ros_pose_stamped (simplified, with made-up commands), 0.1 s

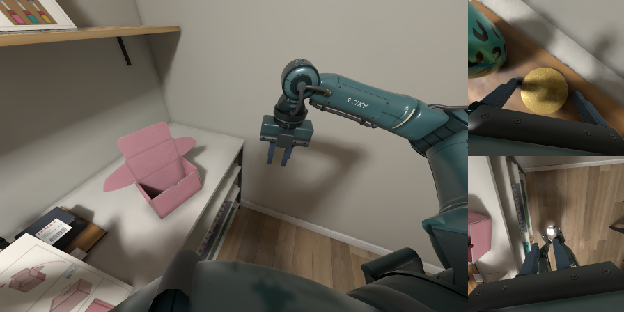R 384 -223 1130, 1 1 -100, -48 -88 -1, 27. L 435 674 843, 8 28 -96, 96 -27 0, 109. Base. Head -15 41. Camera 109 -23 1425, 72 -20 -66, -27 -96 0
right_pose: {position: {x: 0.3842, y: -0.2228, z: 1.1304}, orientation: {x: -0.969, y: 0.246, z: -0.002, w: 0.007}}
right_gripper: {position: 0.0271}
left_pose: {position: {x: 0.4347, y: 0.6742, z: 0.8434}, orientation: {x: -0.787, y: -0.599, z: -0.118, w: 0.090}}
left_gripper: {position: 0.1095}
base: {forward: 0.0000, left: 0.0000, turn_left: 0.000}
head: {pan: -0.269, tilt: 0.721}

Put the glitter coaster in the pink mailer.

right_pose: {position: {x: 0.3849, y: -0.2222, z: 1.1303}, orientation: {x: -0.969, y: 0.246, z: -0.002, w: 0.007}}
left_pose: {position: {x: 0.4347, y: 0.6742, z: 0.8406}, orientation: {x: -0.787, y: -0.598, z: -0.115, w: 0.094}}
left_gripper: {position: 0.0697}
base: {forward: 0.0001, left: -0.0002, turn_left: 0.000}
head: {pan: -0.268, tilt: 0.721}
